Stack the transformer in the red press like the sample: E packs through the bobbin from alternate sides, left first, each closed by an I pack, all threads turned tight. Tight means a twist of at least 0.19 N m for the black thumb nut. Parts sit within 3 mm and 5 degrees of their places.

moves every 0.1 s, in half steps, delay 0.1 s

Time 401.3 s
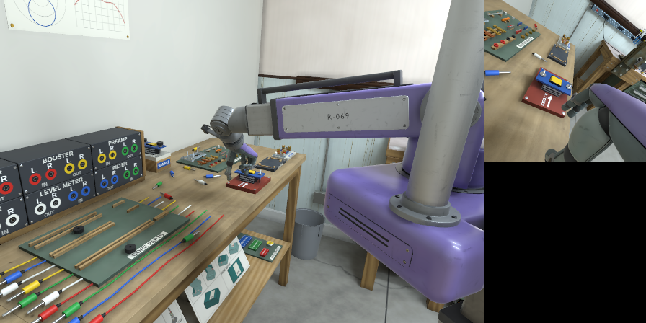C518 R499592491492599507560499580060t515510622i524586623m507583623r491532579l482532570e510537449

R435498402496440499500t500505500i500491500m500494500
R432498401497440499500t500506500m500495500
R432498401497438499500t500507500i500494500
R432498401499438498500t500498499m500498499
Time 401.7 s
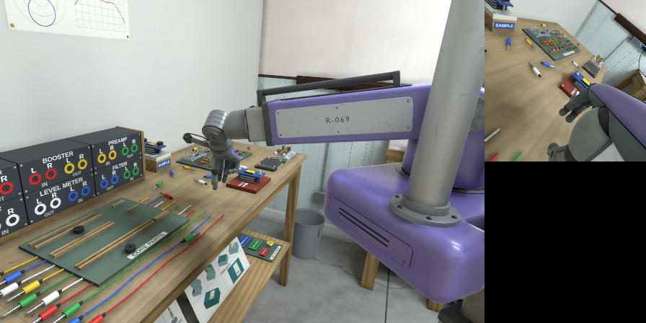C518 R485591472493600502522499598042t515517622i524575623m507573623r491532579l482532570e509536432

R432500401497438499500t500508498i499491499m500493498r500499497l501500499
R432500401499440496500t500501500i500499500m499500500r500500499l500500501
R430500402499440496500t500500501m500502501
R431498404499440498500t500501501
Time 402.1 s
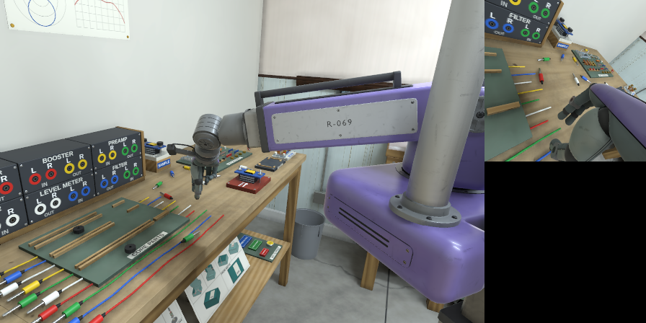C518 R471591452495600500480500598030t515523621i523568623m506568622r491531578l482532570e506536418

R430498402499438498500
R432498401499438498500
R431500399500438500500
R433504403500440500500
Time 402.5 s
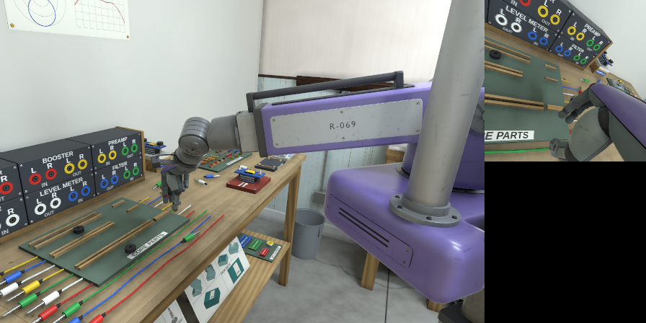C518 R457591433499600499442500582032t516523622i524571623m506572623r491532578l482532571e501536408

R433510405500442500500
R443526421500450500500
R456542437500460500500
R474550463500476500500
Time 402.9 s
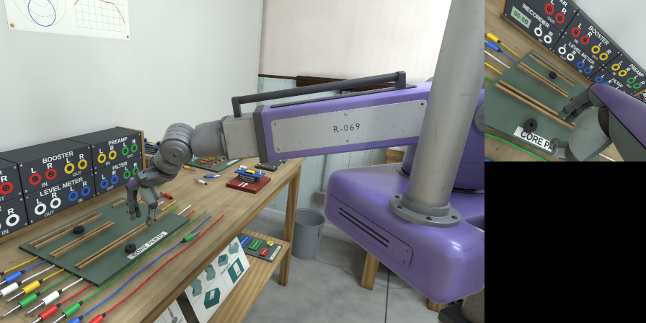C518 R444594415500600500416500554032t516524622i524571623m506572623r491532578l482532571e494538400

R485550482498488501500
R496536495498496501500
hold
hold
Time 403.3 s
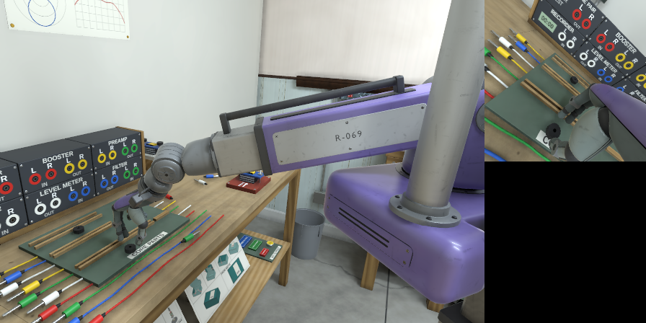C518 R440603410500600500410500544032t516524622i524571623m506572623r491532578l482532571e491546399

hold
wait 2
R501500504
hold
hold
